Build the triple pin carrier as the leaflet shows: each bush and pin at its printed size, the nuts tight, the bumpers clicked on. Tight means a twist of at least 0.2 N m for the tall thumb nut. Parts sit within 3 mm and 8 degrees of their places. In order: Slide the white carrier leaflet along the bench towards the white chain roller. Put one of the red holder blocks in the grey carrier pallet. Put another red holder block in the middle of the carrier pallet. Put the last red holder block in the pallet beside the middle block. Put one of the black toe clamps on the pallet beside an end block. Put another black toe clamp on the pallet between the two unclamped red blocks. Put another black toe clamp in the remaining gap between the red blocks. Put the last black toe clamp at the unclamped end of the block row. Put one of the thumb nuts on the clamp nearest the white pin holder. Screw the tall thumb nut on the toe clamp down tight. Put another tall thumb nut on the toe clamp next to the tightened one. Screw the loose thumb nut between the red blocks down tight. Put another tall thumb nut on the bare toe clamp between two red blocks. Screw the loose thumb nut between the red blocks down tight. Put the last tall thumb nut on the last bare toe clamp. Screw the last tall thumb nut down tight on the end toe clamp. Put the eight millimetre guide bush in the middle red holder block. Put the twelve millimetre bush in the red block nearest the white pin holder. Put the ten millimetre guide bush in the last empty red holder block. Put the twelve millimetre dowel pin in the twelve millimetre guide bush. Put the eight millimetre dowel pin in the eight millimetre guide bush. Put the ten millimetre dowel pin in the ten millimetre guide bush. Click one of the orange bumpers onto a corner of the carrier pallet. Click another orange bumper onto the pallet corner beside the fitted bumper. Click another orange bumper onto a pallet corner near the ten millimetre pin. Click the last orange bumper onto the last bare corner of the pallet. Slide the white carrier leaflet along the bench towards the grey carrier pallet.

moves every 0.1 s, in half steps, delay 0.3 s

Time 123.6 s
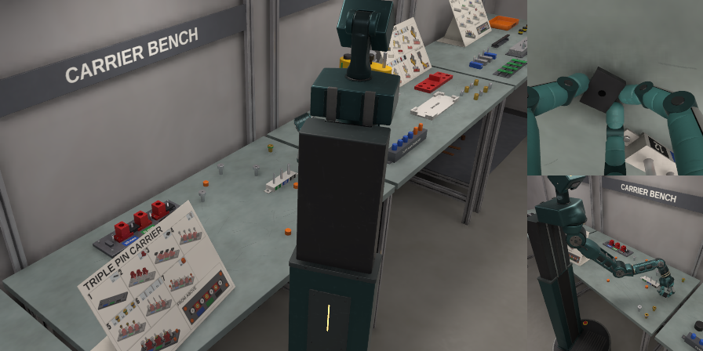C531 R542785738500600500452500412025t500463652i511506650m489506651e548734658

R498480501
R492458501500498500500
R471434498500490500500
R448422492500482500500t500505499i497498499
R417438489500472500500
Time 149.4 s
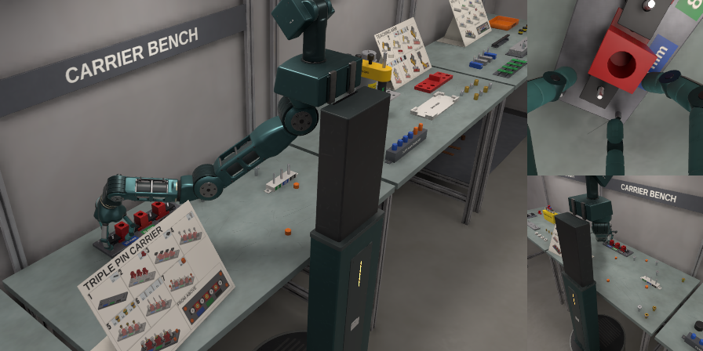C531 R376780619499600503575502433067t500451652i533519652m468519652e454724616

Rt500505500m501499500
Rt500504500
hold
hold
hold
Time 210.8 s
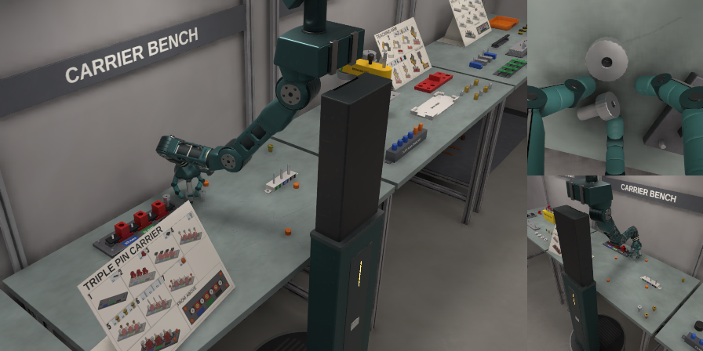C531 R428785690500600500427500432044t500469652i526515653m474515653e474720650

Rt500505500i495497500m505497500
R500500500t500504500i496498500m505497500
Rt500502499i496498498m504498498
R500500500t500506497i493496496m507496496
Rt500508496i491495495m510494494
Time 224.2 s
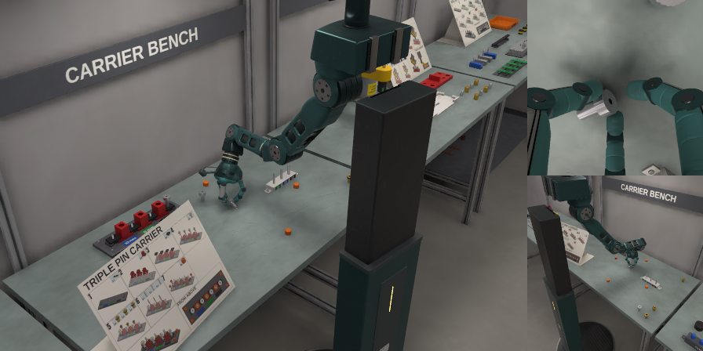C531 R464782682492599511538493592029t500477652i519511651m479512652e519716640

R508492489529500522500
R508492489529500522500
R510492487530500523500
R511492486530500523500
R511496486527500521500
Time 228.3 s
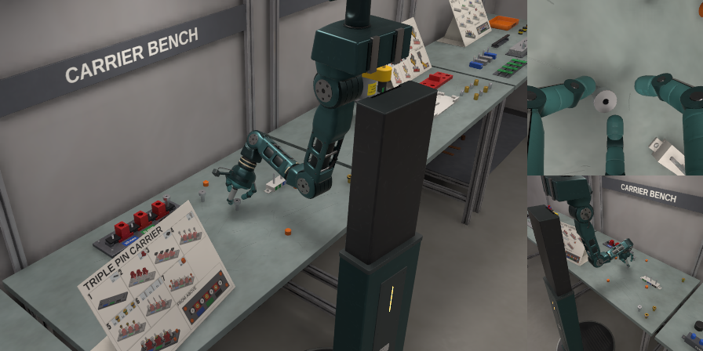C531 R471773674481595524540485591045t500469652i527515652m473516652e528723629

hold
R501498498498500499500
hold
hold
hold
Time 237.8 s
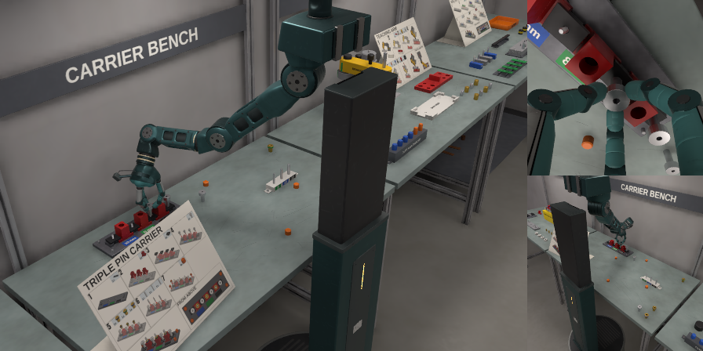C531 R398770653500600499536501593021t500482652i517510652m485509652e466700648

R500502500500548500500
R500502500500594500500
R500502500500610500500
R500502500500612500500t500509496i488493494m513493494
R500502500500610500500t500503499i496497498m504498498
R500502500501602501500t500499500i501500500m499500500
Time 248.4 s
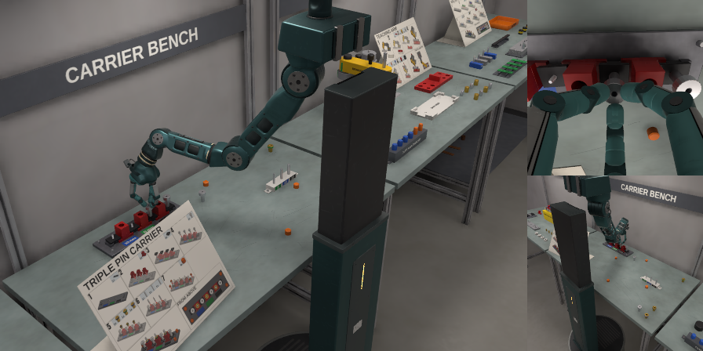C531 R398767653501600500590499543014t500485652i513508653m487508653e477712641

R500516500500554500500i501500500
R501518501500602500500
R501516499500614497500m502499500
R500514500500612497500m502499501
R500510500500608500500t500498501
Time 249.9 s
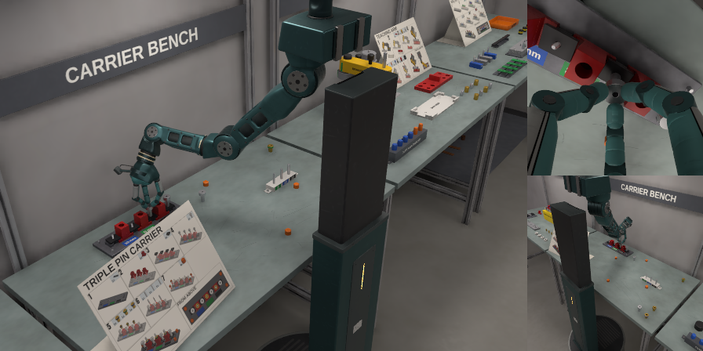C531 R398767653500600500551500586015t500483653i514508652m487507653e469704646

R500516500500614500500
R500512500500610500500t500501499
R497506500501574501500
R497500500501490501500t500502499
R499496501501422501500
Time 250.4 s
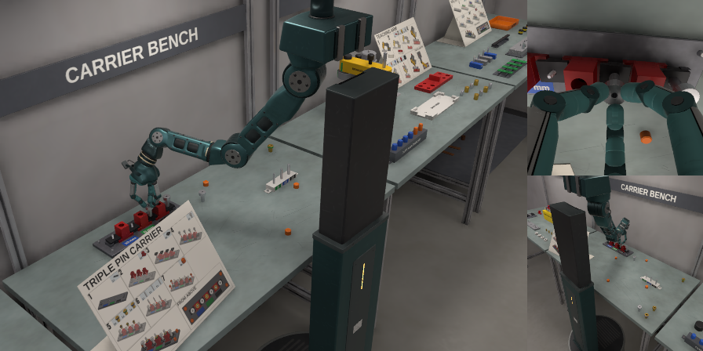C531 R398767653501600499594500533014t500484653i513508652m487507652e477712641

R497496503501394501500t500501500
R497500503500388503500
R499506501499386501500t500499501
R499510501499414501500
R499514501500502500500
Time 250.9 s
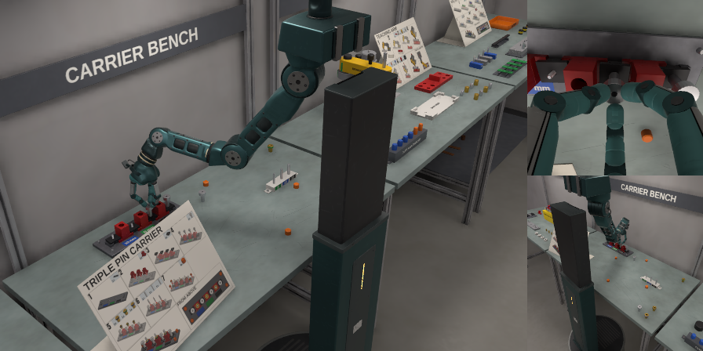C531 R398767654501600500586499551014t500486652i514508652m487508653e476711642

R499518501501580499500
R500518500501610499500
R500516500500614500500
R500514500500610500500t500499500
R500508500501592501500
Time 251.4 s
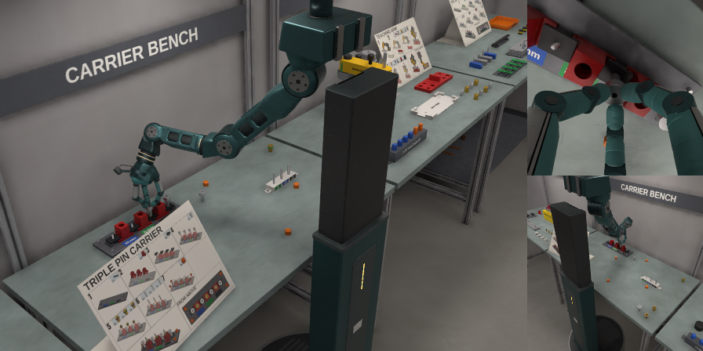C531 R398767654500600500568500573014t500485652i513508652m486508652e472707645

R500502500503516500500
R499498501503438500500
R499498501501400501500
R499498501499388501500t500499501
R497504503499386501500
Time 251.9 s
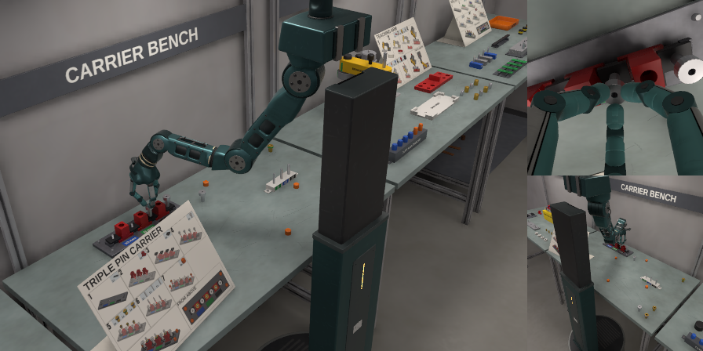C531 R398767653501600500599499517014t500485652i514508652m487508653e478713640

R496510502499398501500
R499514501499474501500t500501500
R499516501500560500500
R500518500501604499500
R500516500501614499500
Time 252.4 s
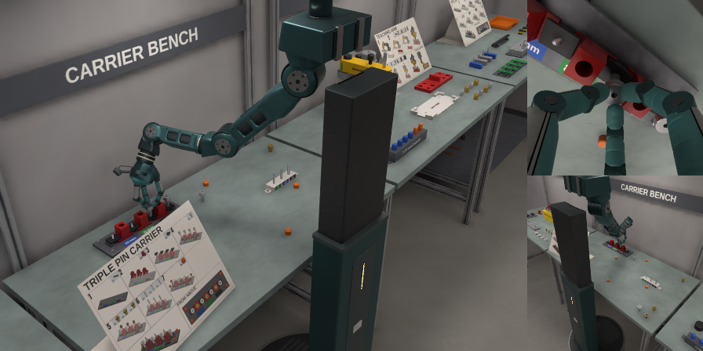C531 R398767654500600500545500589015t500484653i513508652m486508653e468703647

R500514500501612499500m501499500
R499510499500606500500
R499504499501542501500
R500498500501456501500t500499500
R499496501501406501500
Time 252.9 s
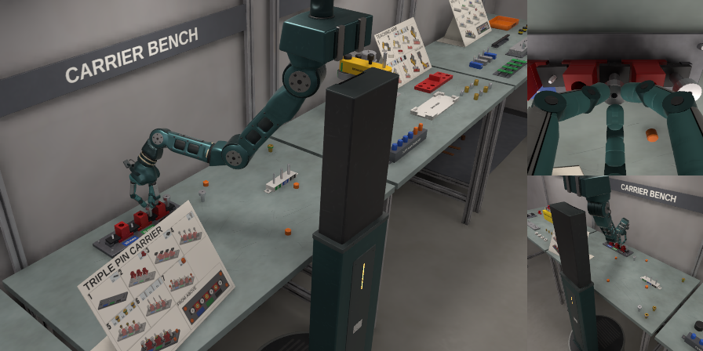C531 R398767654501600499597499526014t500485653i513508652m486508652e477712640

R497498503501390501500
R497502503500388503500
R499508501499388501500
R499512501499448501500
R499516501500540500500t500501500
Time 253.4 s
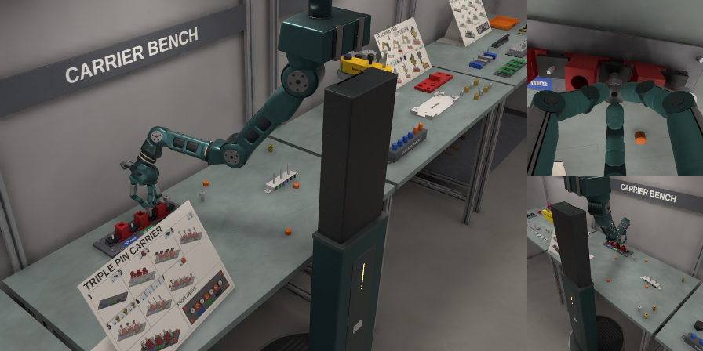C531 R398767654501600500575499567014t500484653i514508653m487508652e472707645

R499518501501596499500
R500518500501612499500
R500516500500614500500
R500512500500610500500m500500501
R500506500501566501500
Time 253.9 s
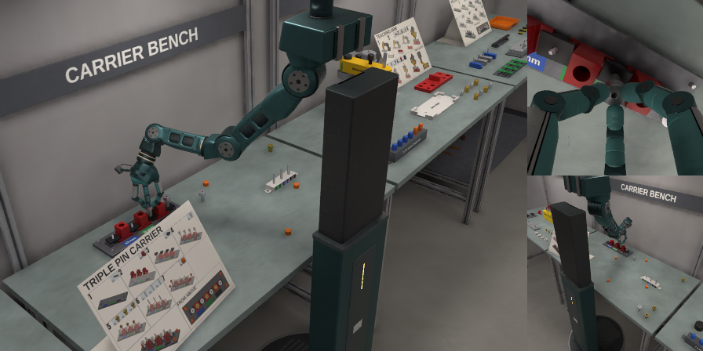C531 R398767654501600500581500559014t500484653i513508652m486508652e475710642

R500500500501482501500
R499498501501418501500
R497498503501392501500
R499500501499388501500
R499508501499388501500
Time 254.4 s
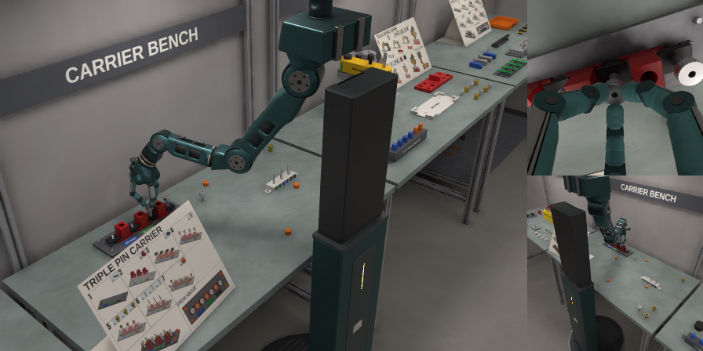C531 R398767653501600499599499515014t500485653i514508652m487508653e479714639

R497512500499422501500
R500516500500510500500t500499500
R500518500501584499500m501499500
R500518500501612499500
R500516500500614500500
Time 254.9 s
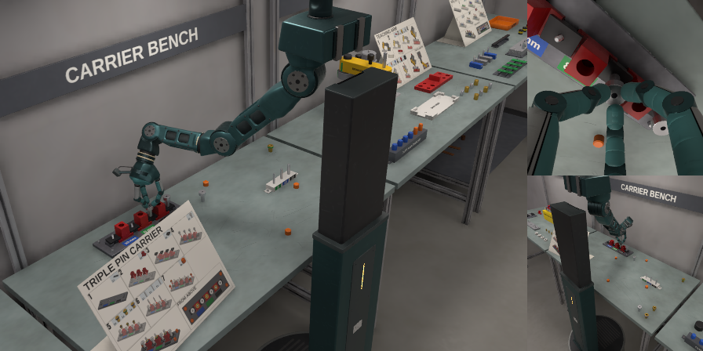C531 R398767654500600499546500589014t500486652i514508652m486508653e467702647

R500512500500610500500
R499508499503598500500t500498501m501499500
R497508500503558500500
R497508500501520501500
hold
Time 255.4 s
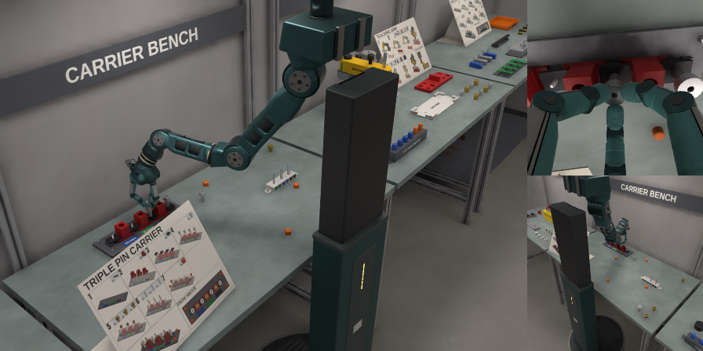C531 R398767654501600499598500518014t500485652i514508652m486508652e478713639

Rt500498502i499499500m502499500
R497506500501490501500
R499502501501452501500
R499498501500412500500
R497498500500394500500t500498501
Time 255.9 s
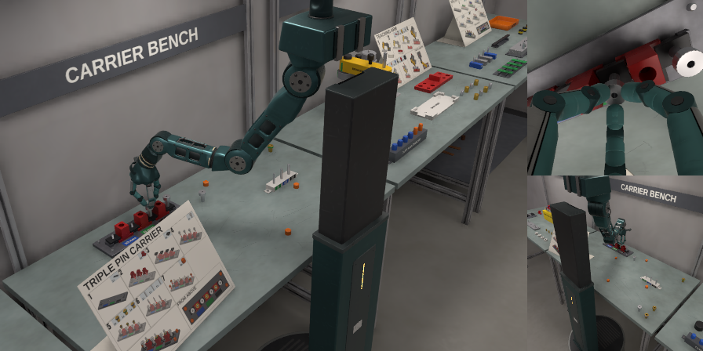C531 R398767653500600499600499493014t500485652i514508653m486508652e479714637

R496500502499388501500m500500499
R497506503499386501500m499500500
R499510501500402503500i501500500
R500514500499484501500
R499518501499568499500t500500499
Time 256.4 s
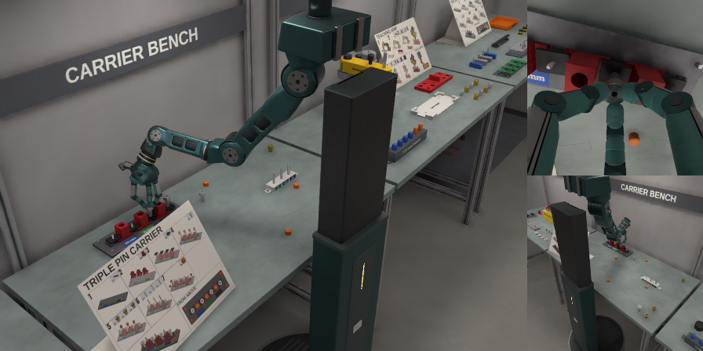C531 R398767653501600500576499565014t500484653i513507653m487507653e474709644

R500518500501606499500
R500518500501614499500t500501499
R499514499500612500500
R499510499501602501500
R497504500501534501500t500502500i502501501
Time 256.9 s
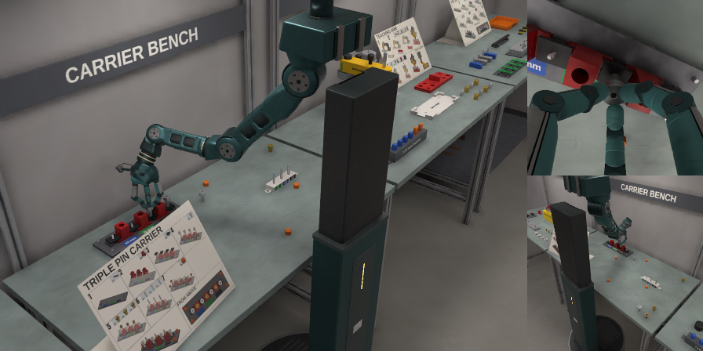C531 R398767654501600500579500561014t500483653i513507652m487508652e474709643

R497498500501450501500
R499498501501404501500i501501501m499500501
R497498503500390503500
R497502503500388503500i499500500
R499510501499390501500
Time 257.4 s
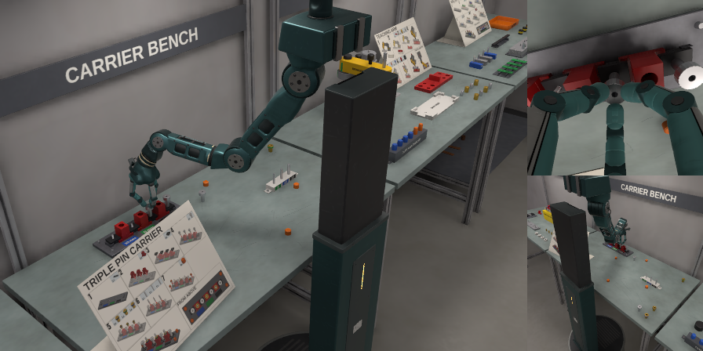C531 R398767653501600500595499532014t500485653i514508653m487508653e477712641

R499514501499456501500
R499518501500548500500
R499518501501600499500t500499500m501500500
R500518500501614499500
R500516500500612500500i499499499
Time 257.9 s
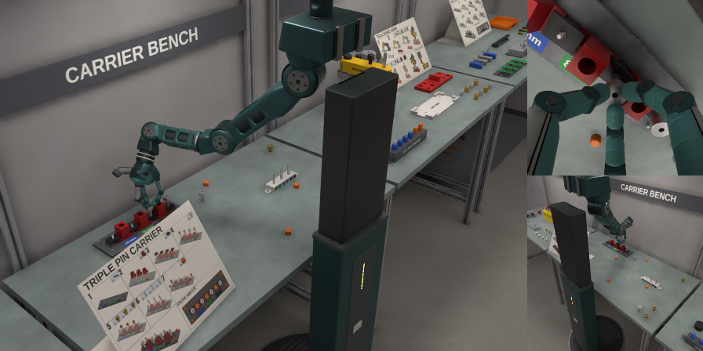C531 R398767653500600499547501588014t500486652i514508653m486508652e468703647

R500512500500608500500
R499506501501558501500
R499500501501472501500t500499501
R499496501503414500500i498499500
R499498501501392501500
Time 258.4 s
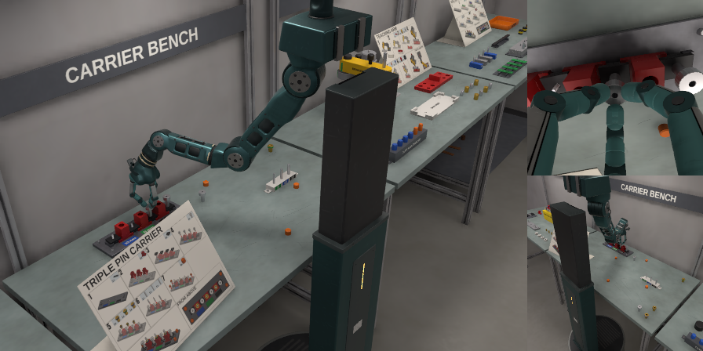C531 R398767653501600499600499510014t500485652i514508652m487508652e479713639

R499502501500388503500i500500501
R499508501499388501500
R497512500499430501500
R499516501500520500500
R500520500501588499500i501501500
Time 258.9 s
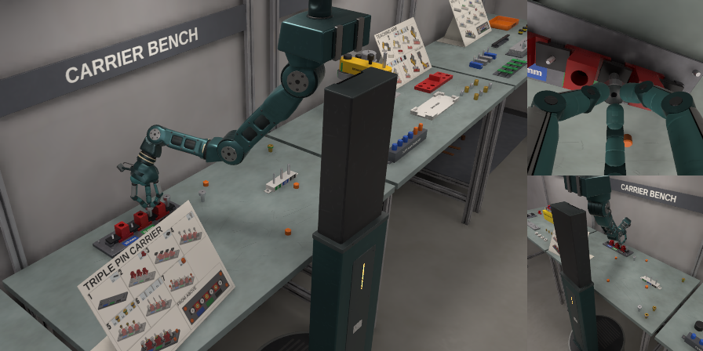C531 R398767654501600500570499571013t500484653i513507652m487508652e473708644

R500518500501612499500
R500516500500614500500
R499514499500610500500i502501501m500500501
R497508500501580501500
R497502500501500501500
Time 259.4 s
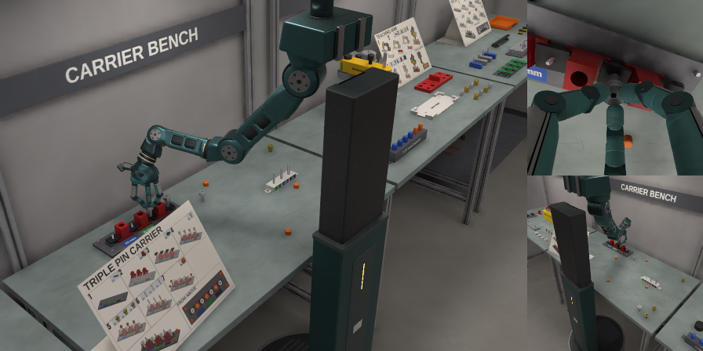C531 R398767654501600500584499554014t500484653i513507652m487508652e475710643

R497498500501428501500m500500501
R499498501501396501500
R499500501499388501500t500500499i499500500
R497506503499386501500
R499512501499408501500
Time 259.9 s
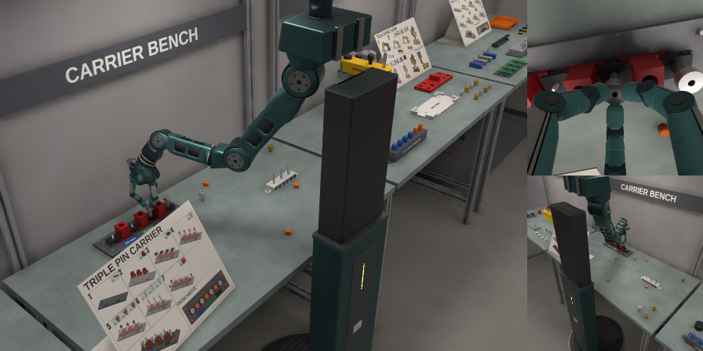C531 R398767653501600500596499530015t500484653i514508653m487508653e478713640

R499514501499492501500
R499518501500574500500t500500501
R500518500501608499500
R500518500501614499500
R500514500501612499500
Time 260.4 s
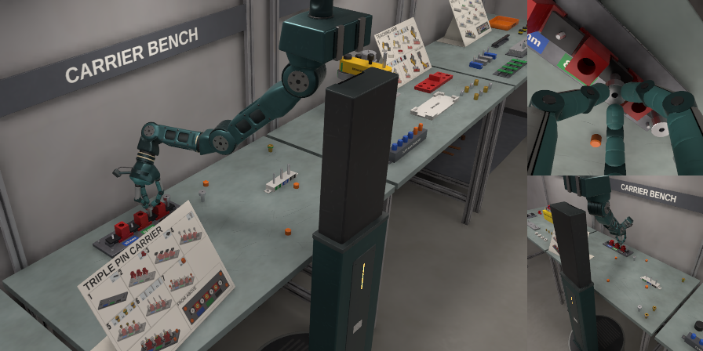C531 R398767654500600499551501586015t500484652i513508652m486508653e469703647

R500510500500598500500i499500500m501499500
R500504500501526501500
R500498500501444501500
R499498501501402501500m501499500
R497500503500390503500
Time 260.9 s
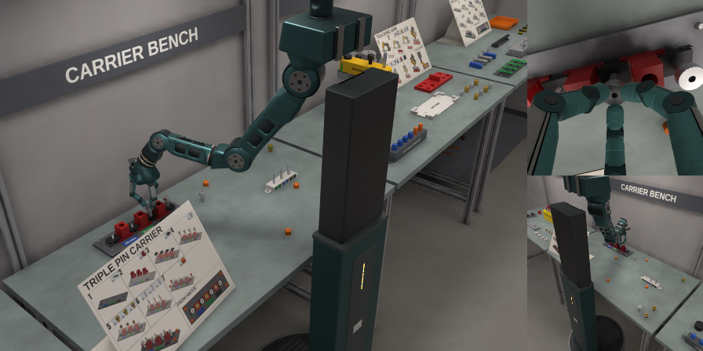C531 R398767654501600499600499505015t500485652i514508652m486508653e479714638

R497504503499386501500
R497510500499392501500m499500500
R497514500500464500500
R499518501500556500500i501500500
R500520500501602499500
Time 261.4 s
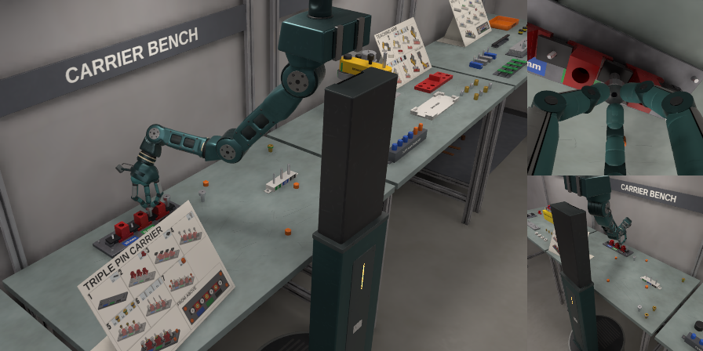C531 R398767654501600500564500577013t500485653i513507652m487507652e471706645

R500518500501614499500i501501501
R500516500500614500500
R500512500500608500500
R499506499501550501500i502501502m500500501
R500500500501464501500
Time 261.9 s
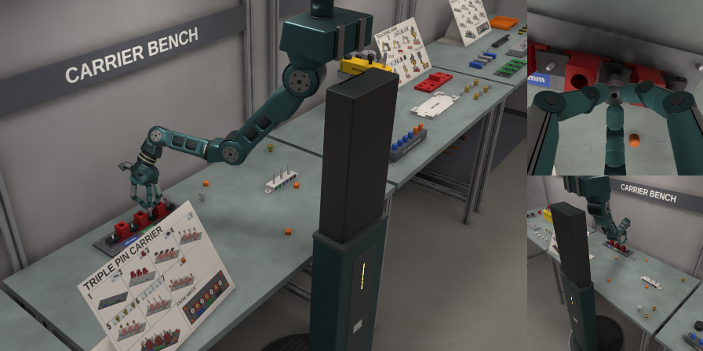C531 R398767654501600500588500547013t500485652i513507652m487508652e475710642

R499498501501410501500m500500501
R497500503501392501500
R497502500499386501500i499500500
R497508500499386501500i499499499m500500499
R499514501499438501500t500499500
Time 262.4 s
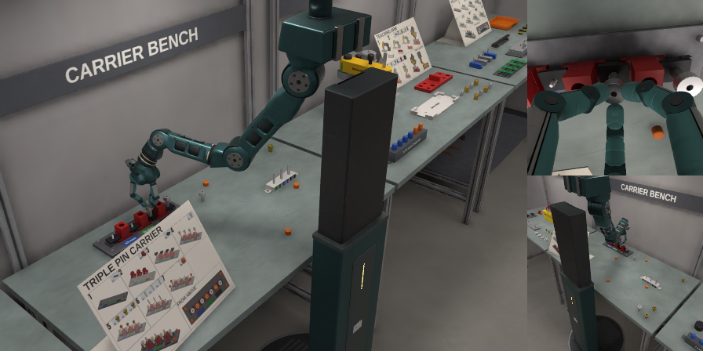C531 R398767654501600500593499537015t500485653i514508653m486508653e477712641

R499518501500530500500
R499518501501594499500
R500518500501612499500
R500516500500612500500m501499501
R500512500500610500500
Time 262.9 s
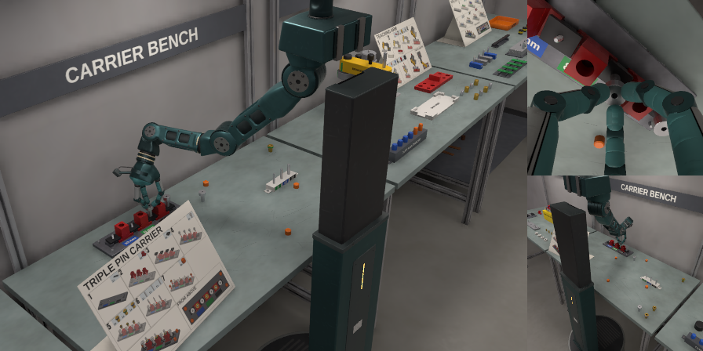C531 R398768654500600500557500582015t500485652i514508653m486508652e470705646

R499508501501592501500i498499499
R497508500501550501500m501499501
hold
hold
R499504501503456500500
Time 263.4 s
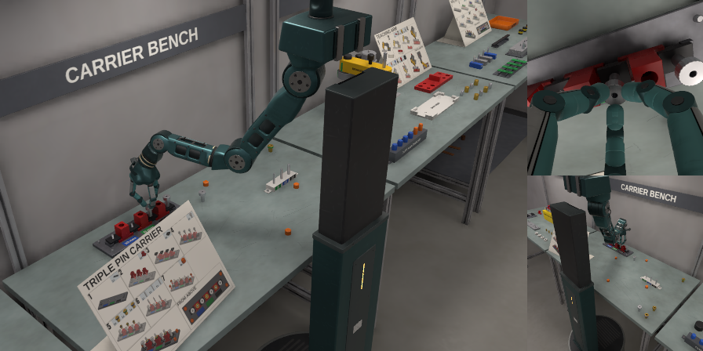C531 R398768653500600499600500499015t500485652i514508653m486508652e479714638

R499498501503410500500t500500501
R497498503501392501500i498499500
R497500503499388501500
R497506503499388501500
R499512501499398501500
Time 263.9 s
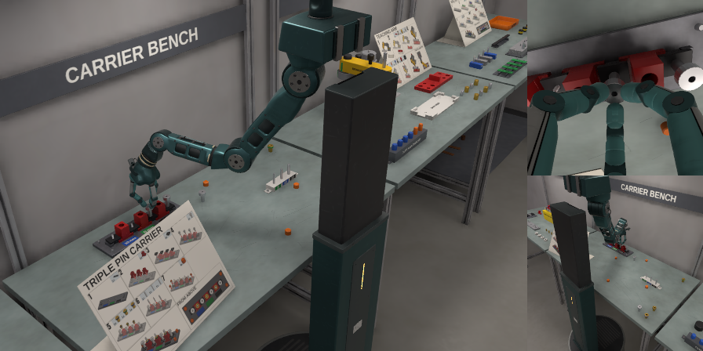C531 R398767653501600500597499525014t500484653i513508652m487507653e478713640

R499516501499472501500
R499520501500562500500
R500520500501606499500m501500500
R500520500501614499500t500500499
R500516500500612500500i500500501
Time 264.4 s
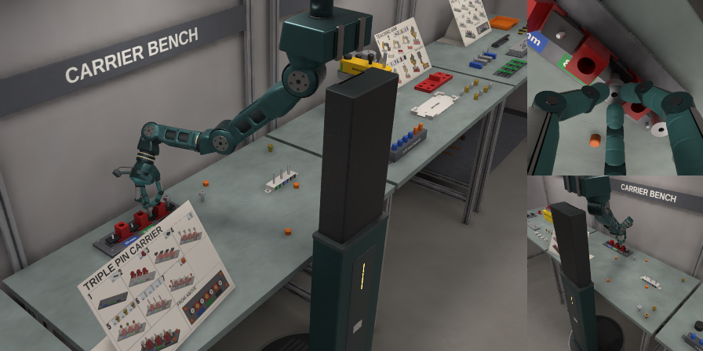C531 R398767654500600499549501587014t500484653i512507652m487508653e468703647

R500512500500604500500i500500501
R497506500500542500500
R499500499501456501500
R499500501501406501500t500501500i501500500
R497500503500390503500
